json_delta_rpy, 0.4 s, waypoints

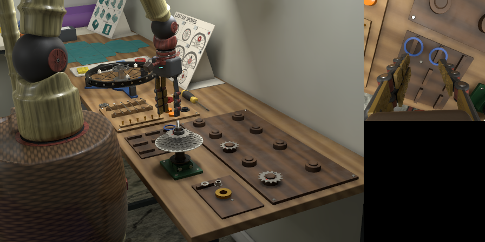R 429 293 898, -1 -1 -100, 49 -87 1, 51. Camera -1 -1190 1487, 28 88 -38, 94 -32 -6

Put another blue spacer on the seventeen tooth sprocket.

{"arm": {"position": {"x": 5.5, "y": 29.8, "z": -45.5}, "rotation": {"roll": 0.6, "pitch": -0.3, "yaw": 2.8}}}
